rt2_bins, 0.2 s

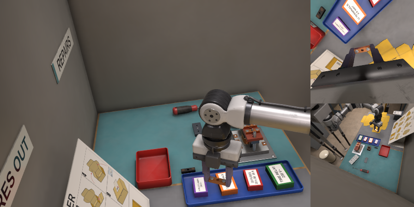R 728 186 132, 1 0 -100, -89 47 -1, 46. Base. Camera 846 821 785, 2 -85 -53, -99 6 -13

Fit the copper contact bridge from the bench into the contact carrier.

0 106 89 129 129 129 144 163 128 128 128
